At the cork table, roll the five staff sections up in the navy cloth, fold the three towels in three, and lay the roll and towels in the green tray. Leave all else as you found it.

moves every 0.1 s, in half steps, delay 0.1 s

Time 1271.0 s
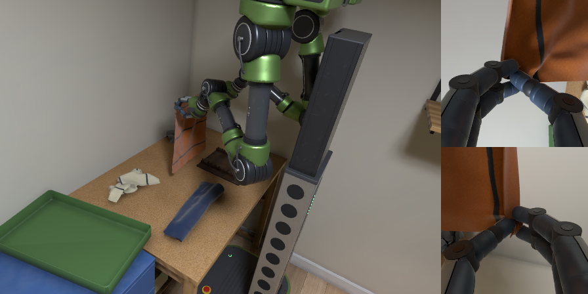C531 R500634590414536537467407514000t500493646i512506648m488507647e615626535 L470635540432536563527593476000t500504645i512495648m488500644e538630437

R489546506496500490500 L489546506493500493500
R482542510494500489500 L480542511491500492500
R473538516494500489500 L473540516490500490500
R465532521496500487500 L465534521490500490500
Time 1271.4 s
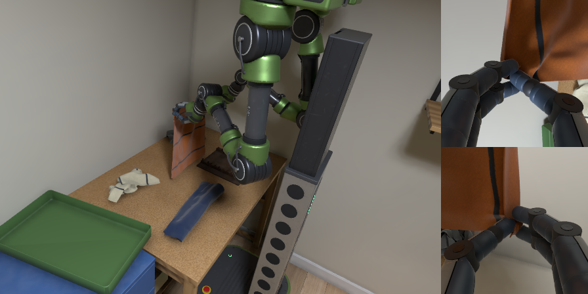C531 R498642592417542536461409517000t500493646i512506648m488507647e610628537 L467642542434542562531591471000t500504645i512495648m488500644e537631441

R459528524496500487500 L459528524490500490500
R456524527496500487500 L456522527493500490500
R456522527494500489500 L455520526493500490500
R453518527494500489500 L455518526491500492500
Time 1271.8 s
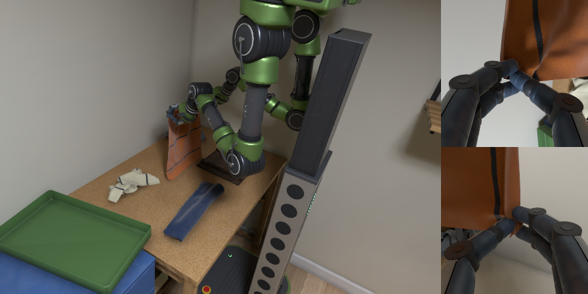C531 R490647597420549534455413519000t500493646i512506648m488507647e600631543 L460647546436549559536587467000t500504645i512495648m488500644e533632450

R455516526494500489500 L455518526490500490500
R456516524496500487500 L458518526491500492500
R459520524496500487500 L459520524491500492500
R461524523496500490500 L461524523493500493500
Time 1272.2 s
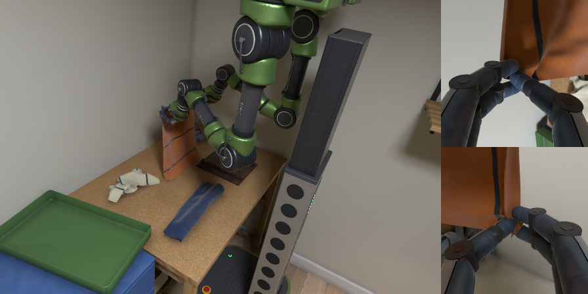C531 R482651601424556533449417522000t500493646i512506648m488507647e588632549 L452651551439555557541583462000t500504645i512495648m488500644e526632459

R463528523497500492500 L462528521493500493500
R463530523497500492500 L465532521493500493500
R465532521497500492500 L465532521493500493500
R465536521497500492500 L463534520493500493500
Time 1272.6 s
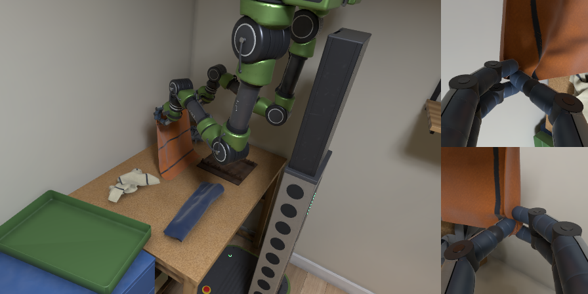C531 R476656605426560532445420523000t500493646i512506648m488507647e582632552 L446656555441560555544580459000t500504645i512495648m488500644e522631464

R466538520496500493500 L463536520496500493500
R466538520496500493500 L466538520496500493500
R466536520497500492500 L466538520494500494500
R466536520497500492500 L466536520493500493500
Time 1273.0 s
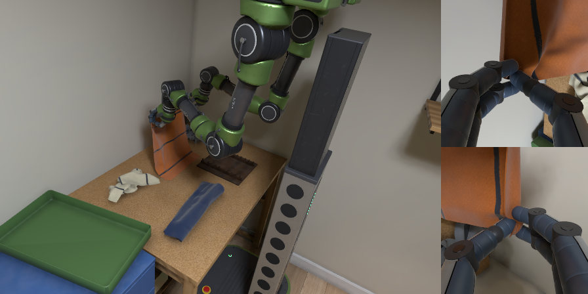C531 R469663609430564530441424525000t500493646i512506648m488507647e573631557 L439663559444564552547576456000t500504645i512495648m488500644e516630472

R465534519497500492500 L466536520494500494500
R465536519496500493500 L466534520494500494500
R463536520496500493500 L466536520494500494500
R466534520497500494500 L463534520496500496500
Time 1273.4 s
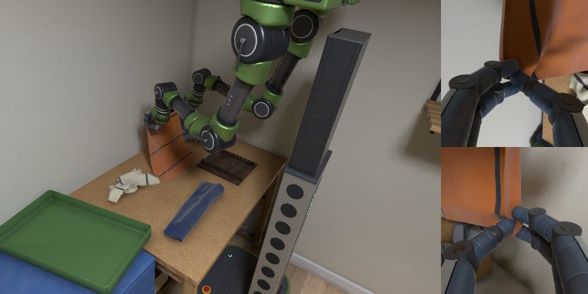C531 R464669612432568529438427527000t500493646i512506648m488507647e567630560 L434669562446568550550574454000t500504645i512495648m488500644e511628476

R466534520499500493500 L463534520496500496500
R470532519 L469532517496500496500
R473528516497500494500 L473528516496500496500
R480520511 L480520511
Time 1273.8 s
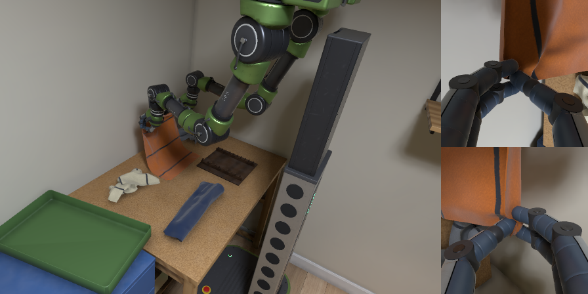C531 R457676616435571528435430528000t500493646i512506648m488507647e558627565 L427676566449571548552570452000t500504645i512495648m488500644e504624483

R486512509 L487512507499500499500
L496506501
hold
hold
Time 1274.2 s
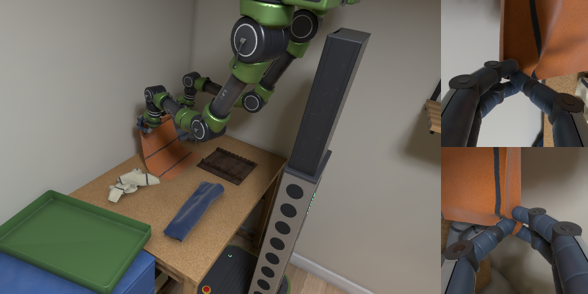C531 R455678618436572527434430528000t500493646i512506648m488507647e556626566 L425678567449572548552570451000t500504645i512495648m488500645e502623485

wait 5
L501498499
hold
hold
hold
hold
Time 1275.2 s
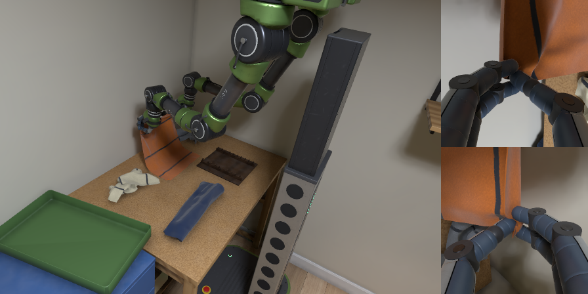C531 R455678618436572527434430528000t500493646i512506648m488507647e556626566 L425678567449572548552570451000t500504645i512495648m488500644e502623485

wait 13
R497502500 L497502500
R492504503 L492504503
R483512509 L483512509
R475518514501500501500 L475518514501500501500
R466526520 L466526520503500503500
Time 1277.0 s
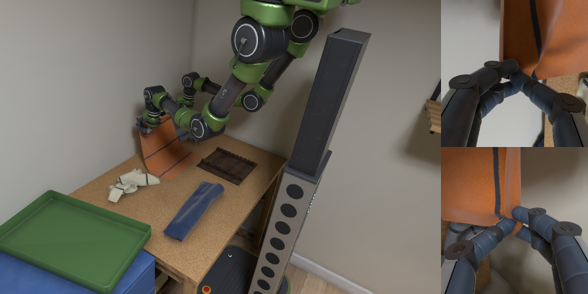C531 R453679619436572527434430528000t500493646i512506648m488507647e553624568 L423679568449572548552570451000t500504645i512495648m488500644e500622487

R462528524503500503500 L461528523
R463528523501500504500 L462528521503500503500
R466524520 L466524520
R475518514 L476518513
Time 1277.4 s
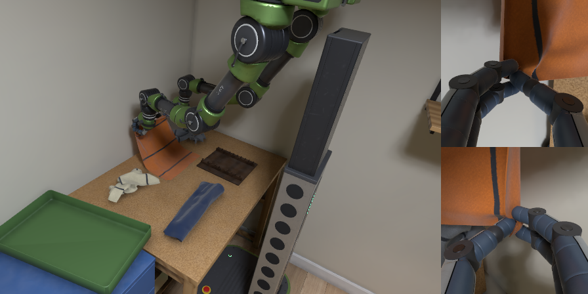C531 R447684622435571528435429527000t500493646i512506648m488507647e548622570 L417684572448570549551571452000t500504645i512495648m488500644e496618491

R484510510501502501500 L483510509501500501500
R494504503
hold
hold
